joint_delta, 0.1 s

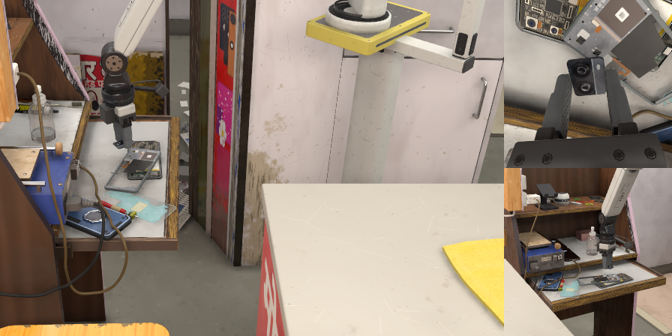R joints 41 73 78 0 33 -27, 481 -327 54, -4 3 -100, 24 97 2, 30. Camera 1336 716 798, -67 -53 -52, -65 76 5

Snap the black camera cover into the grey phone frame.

R499498520482487264496
